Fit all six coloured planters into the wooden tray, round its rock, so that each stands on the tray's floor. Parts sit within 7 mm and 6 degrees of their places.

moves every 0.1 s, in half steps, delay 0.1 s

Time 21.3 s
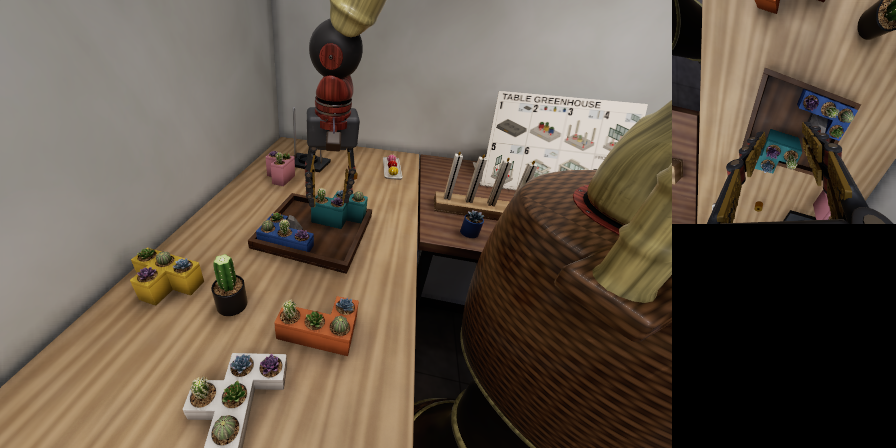C535 R498583389497599512402499480058e551425359

R500510376491430499500
R499512374491430497500
R501512374492432496500
R501510374492432494500
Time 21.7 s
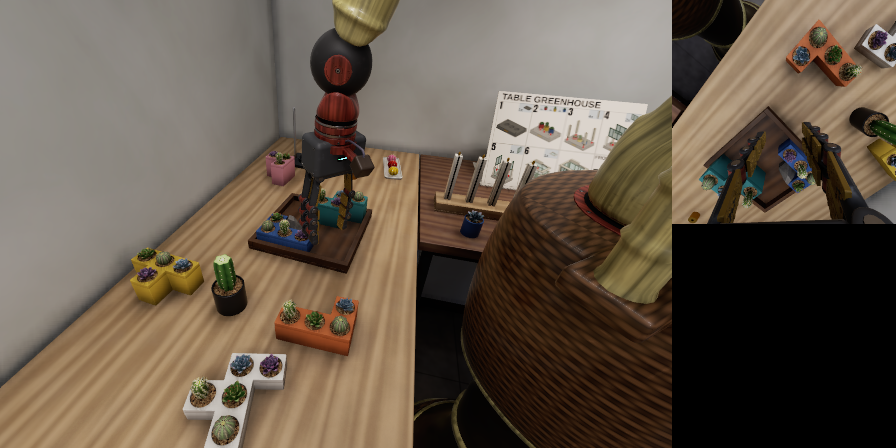C535 R497585367495600507420500440058e550424351

R501512374492432494500
R500512378494434494500
R501512392494440496500
R500510410494450496500
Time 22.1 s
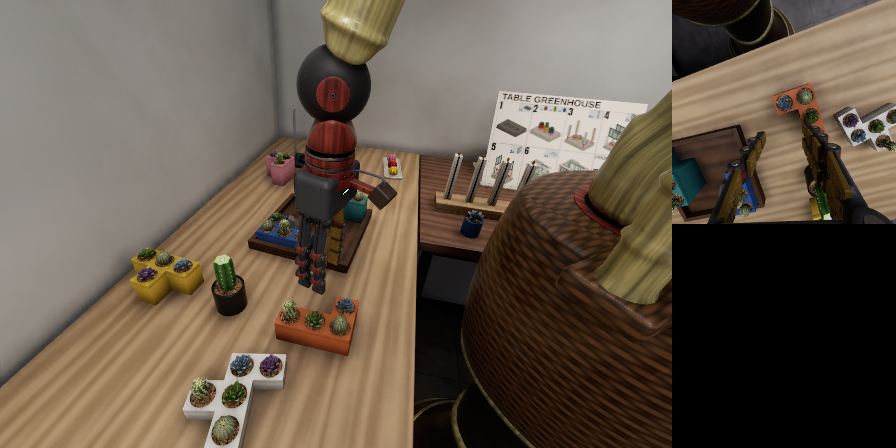C535 R497588339498600502461501408058e545426337

R503508438497466497500
R503506465497480499500
R503502484
R503498495
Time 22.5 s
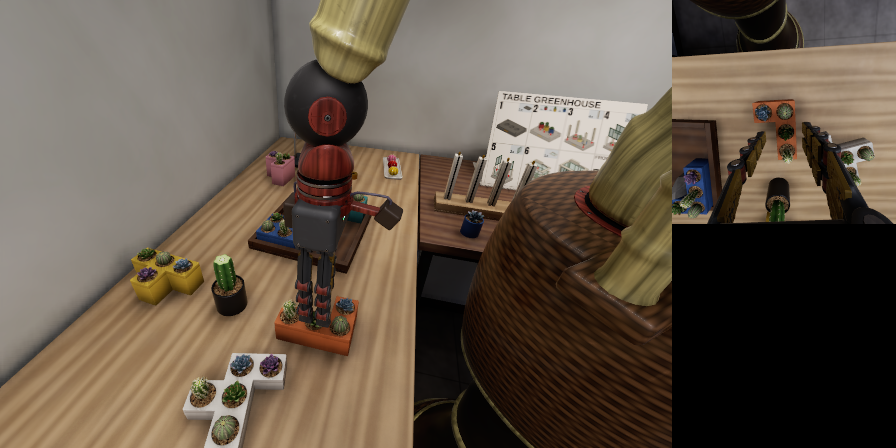C535 R497590330499600500477500403058e544427332

hold
hold
R501510497
R499524498
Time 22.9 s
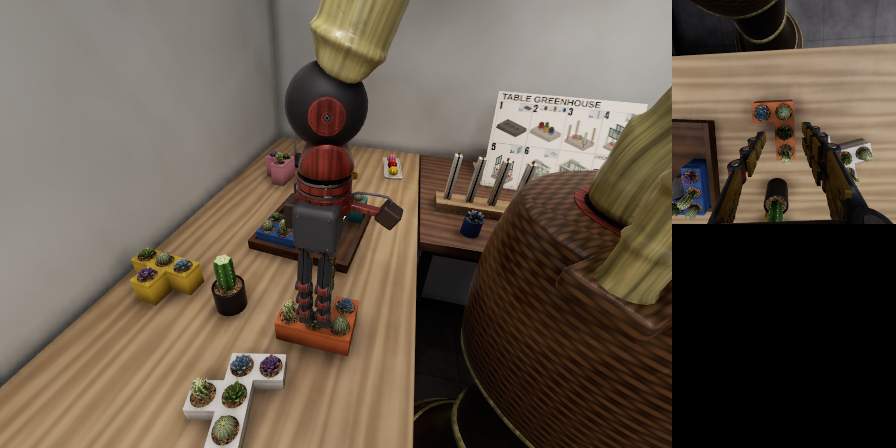C535 R497591330499600500477500403058e543428332

R500540500
R500548500
R502550499
R504544499500498500470
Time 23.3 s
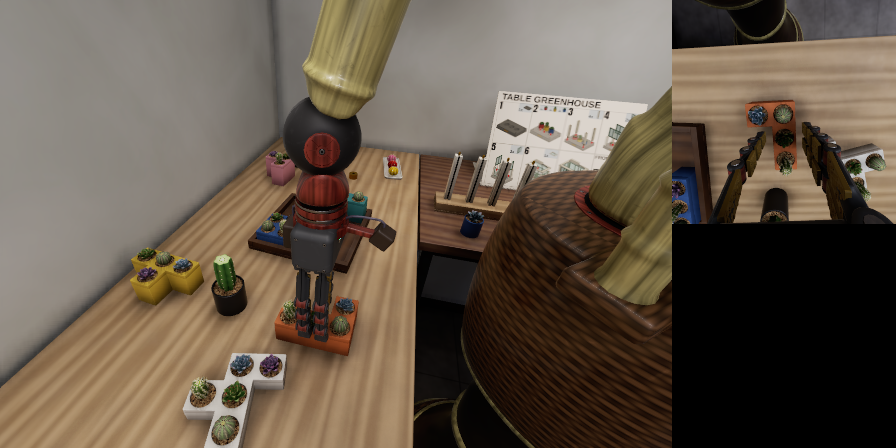C535 R496601330500600500477500403058e536435332

R506530498
R502518499
hold
R504500499
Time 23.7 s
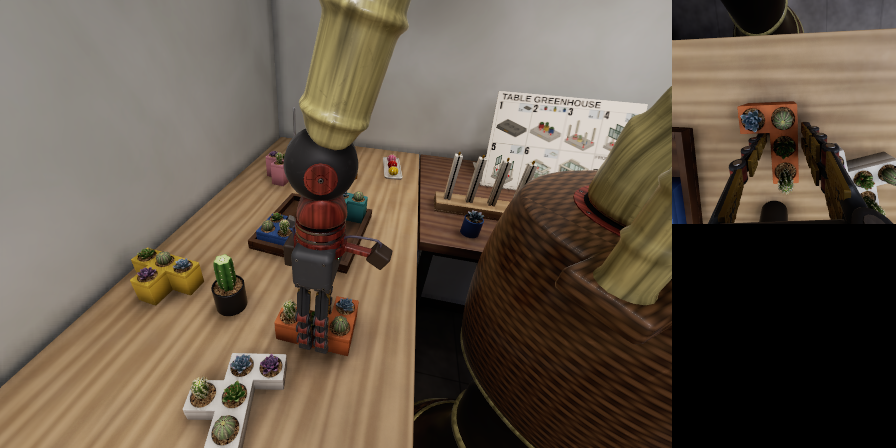C535 R496606330500600500478500402052e533439332

hold
hold
R502486506500506500500
R502476512500514500500
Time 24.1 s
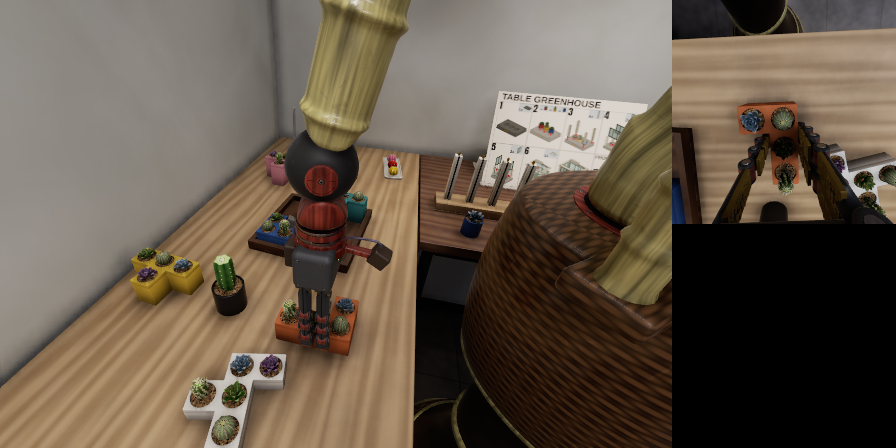C535 R496606330500600500477500403040e533439332

R497466528501528502500
R498460545500540500500
R495458561500554500500
R491458570500564500500
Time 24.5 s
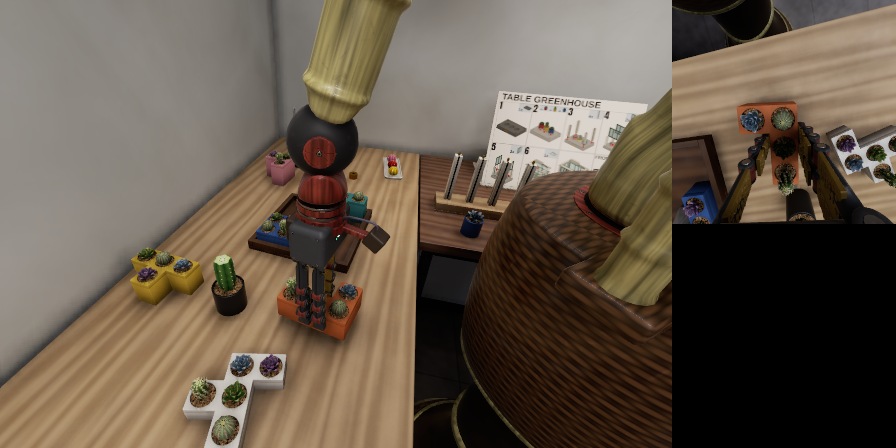C535 R495599339499600499451499413040e537434338

R494462573502568499500
R494462573502570499500
R494460571502570499500
R492460572502570499500
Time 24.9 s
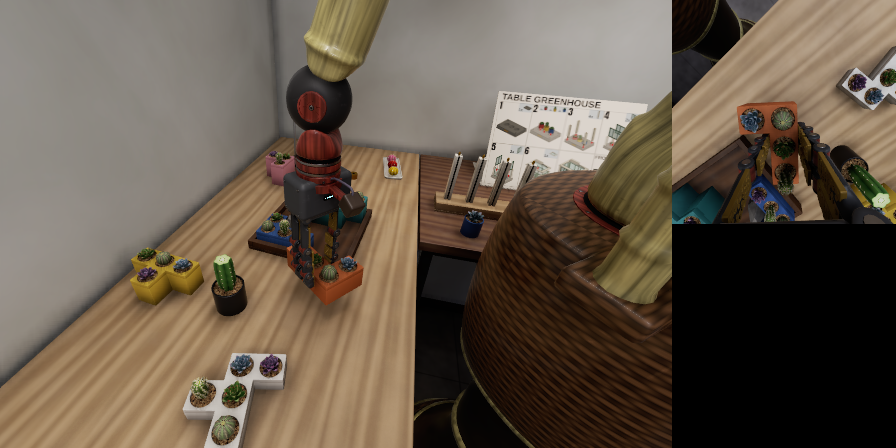C535 R493592354499600499415499447040e541429347

R493462574502570499500
R493464574500570500500
R493466574500568500500
R494468573501568497500
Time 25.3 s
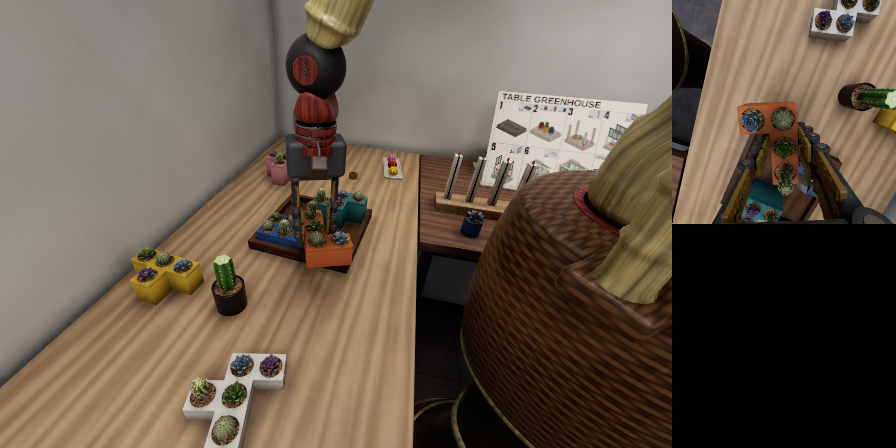C535 R491585370499600499400499496040e545427355

R493468574501570497500
R493470574502570499500
R493474574501570502500
R494476573500568500500
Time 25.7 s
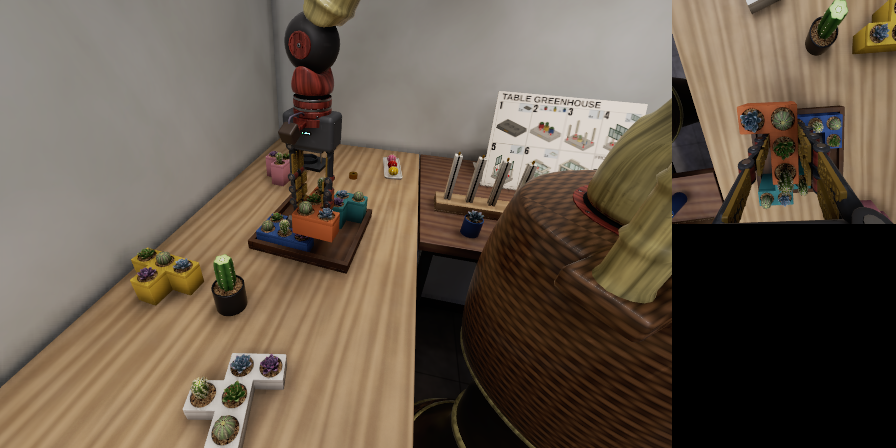C535 R490581384500600499408500539040e546426360

R494480573500568500500
R493486574502570499500
R493490574502570499500
R493492574502570499500
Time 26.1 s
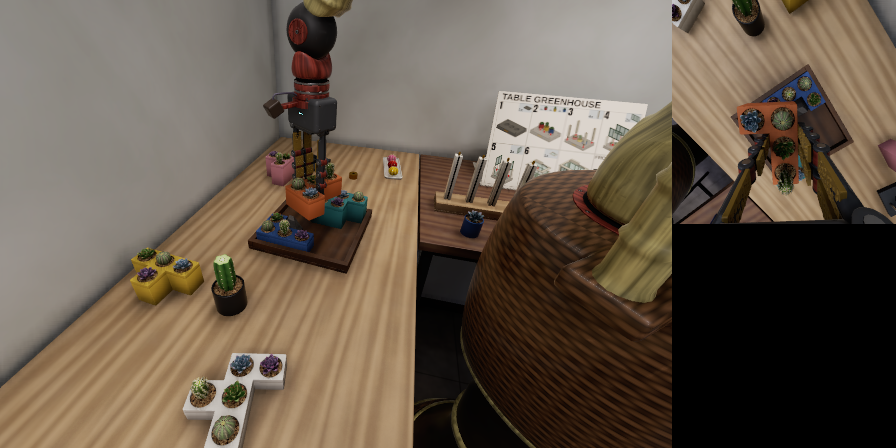C535 R488578400499600499439500579040e547427368

R494494573501568502500
R494494573501568502500
R494494573502568499500
R494496571502568499500
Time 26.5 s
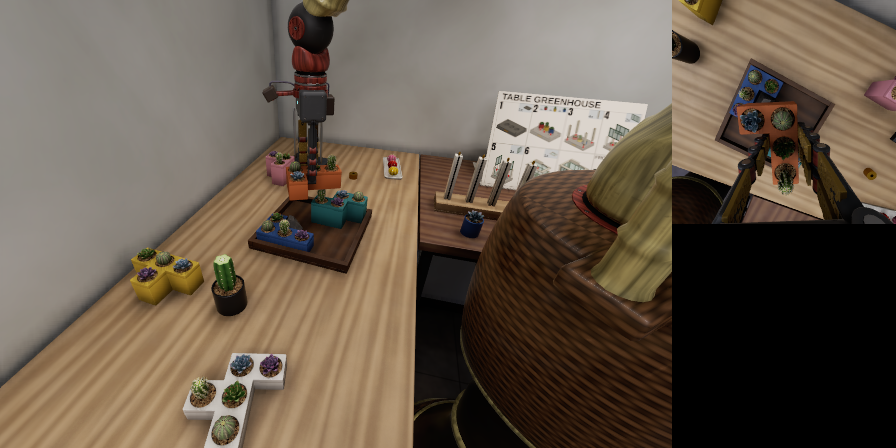C535 R486578418499600499490501600040e546432378

R496496564503560501500
R496496552501550502500
R500496534500534500500
R500496519502520499500
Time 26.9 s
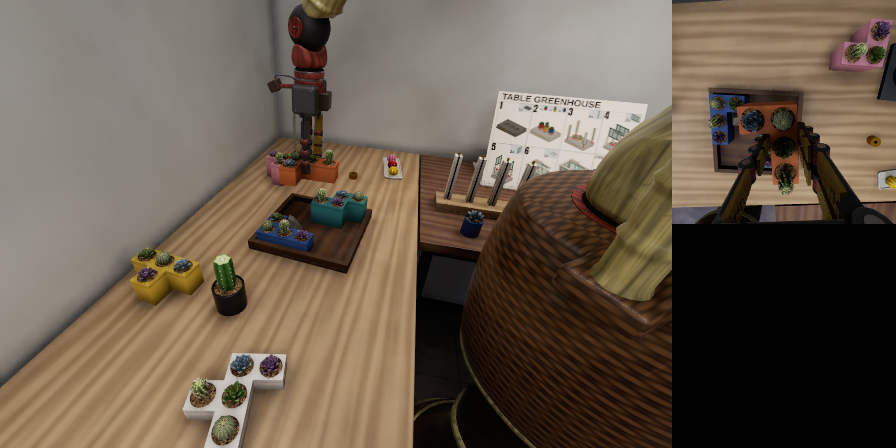C535 R484579429499600499527501596040e545435384

hold
R502494499501502502500
hold
hold
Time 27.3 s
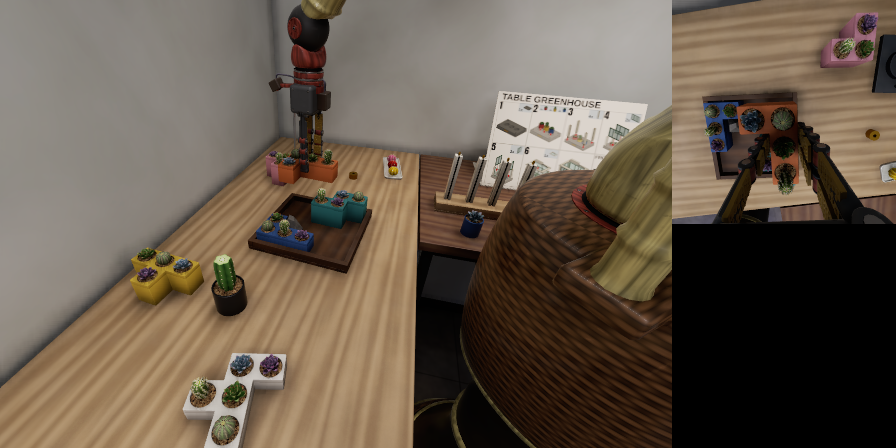C535 R484579430499600500531500595040e545435384

R503500501
R503508501
R503518501
R502522499
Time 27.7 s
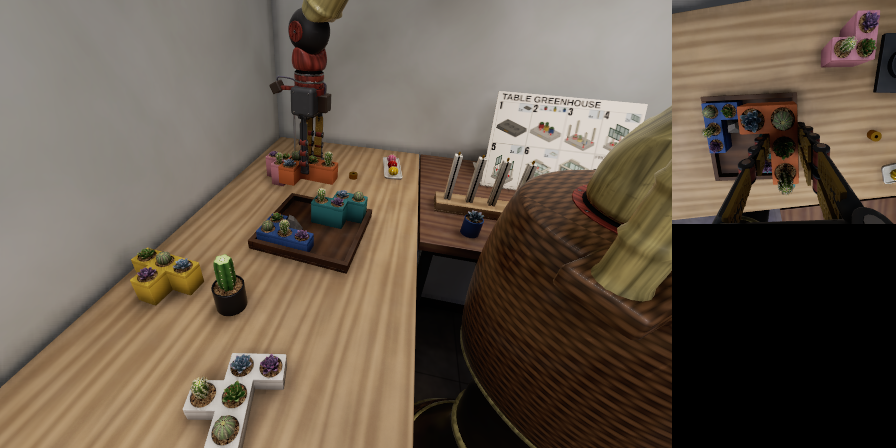C535 R484581431499600500531500595040e544437385

R504528499
R504534499
R504536499
R503534497
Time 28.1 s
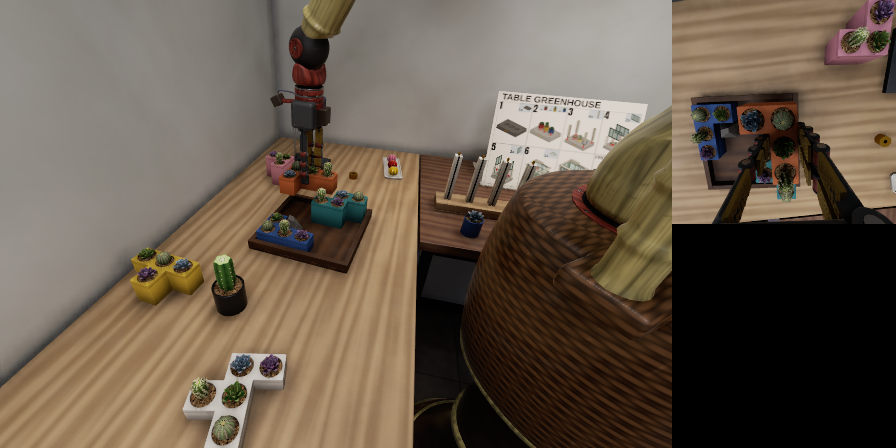C535 R484588431499600500531500595040e542441387

R503534497
R502534499
R502534499
R504534499
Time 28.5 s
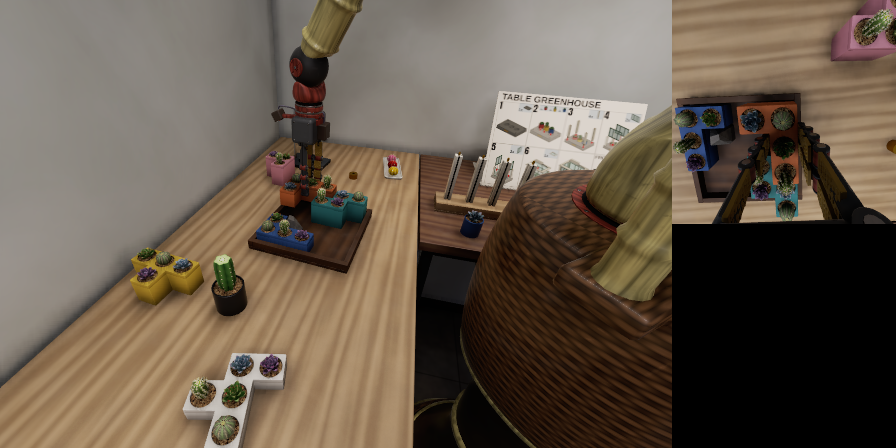C535 R484597431499600500531500595040e539446389

R504528499
R504520499
R502510499
R502504499
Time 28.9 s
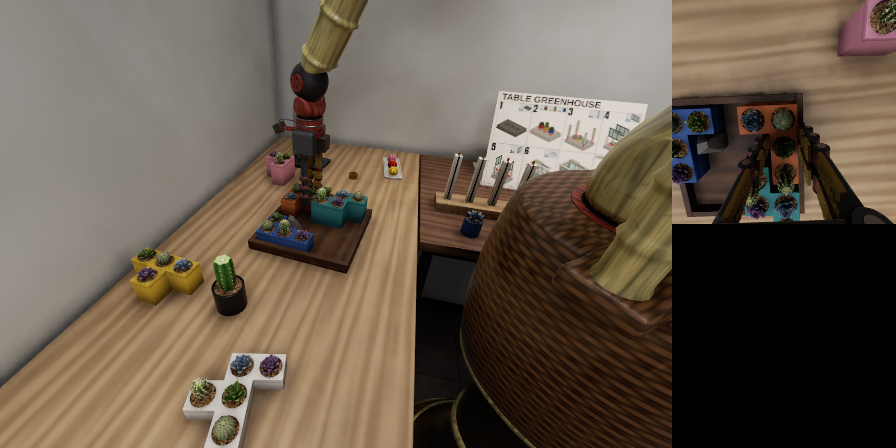C535 R484604431499600500531500595040e537452391

R503500497
hold
hold
hold
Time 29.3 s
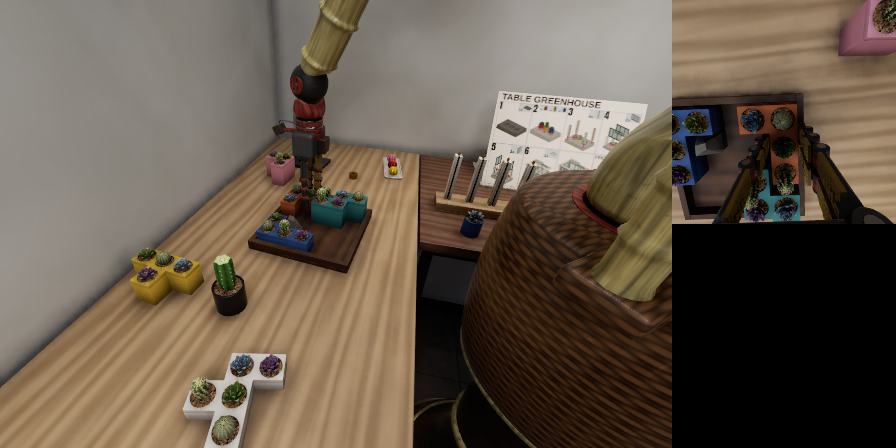C535 R484604431499600501530500595040e537452391

R505500496500500500510
R505500496500500500507
hold
hold
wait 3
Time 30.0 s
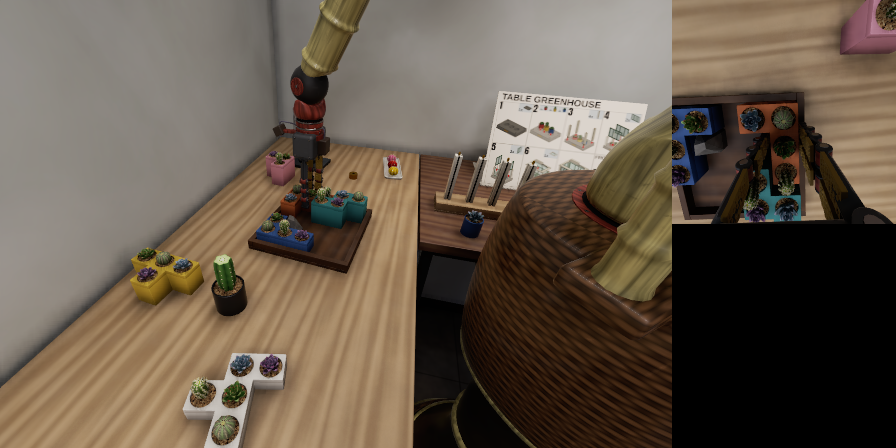C535 R484605430499600500530500595047e537452391

hold
R504478499
R504460499
R502442499
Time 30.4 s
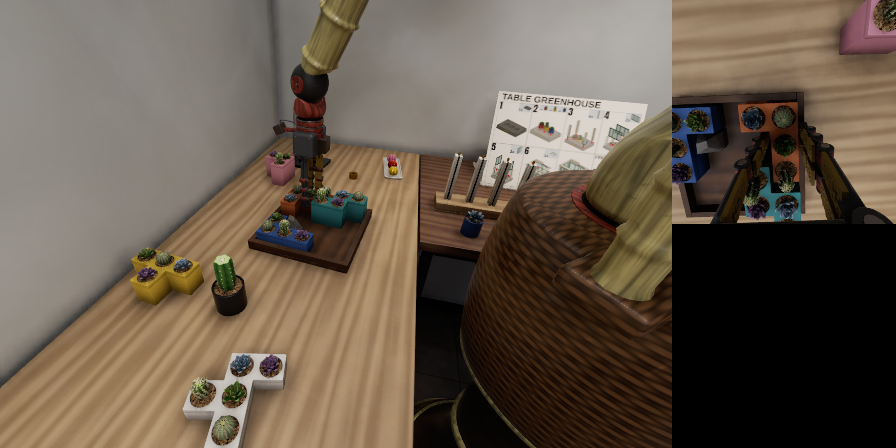C535 R484601430499600501530500595047e538449390

R502440499500498500540
R503440495500494500540
R501444491500488500540
R498448482500474500540
